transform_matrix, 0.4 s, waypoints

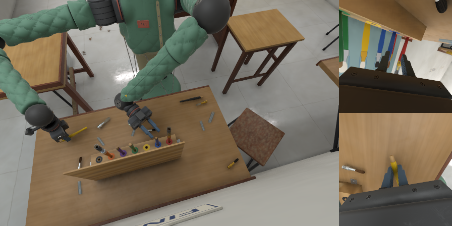R 657 -555 41, 9 -5 -99, -92 -39 -6, 14. L 768 -129 108, 83 51 -23, -53 85 -5, 32. Base. Camera 1032 -122 807, -44 11 -89, 25 97 0
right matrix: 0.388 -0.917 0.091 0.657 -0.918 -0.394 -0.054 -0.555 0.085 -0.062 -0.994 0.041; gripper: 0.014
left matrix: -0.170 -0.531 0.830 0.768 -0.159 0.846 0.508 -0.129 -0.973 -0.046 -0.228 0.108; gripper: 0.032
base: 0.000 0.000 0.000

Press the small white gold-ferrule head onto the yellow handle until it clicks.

right matrix: 0.487 -0.760 0.430 0.692 -0.763 -0.610 -0.213 -0.458 0.424 -0.224 -0.877 0.095; gripper: 0.000
left matrix: -0.260 -0.698 0.667 0.715 -0.526 0.682 0.508 -0.062 -0.810 -0.219 -0.545 0.103; gripper: 0.027
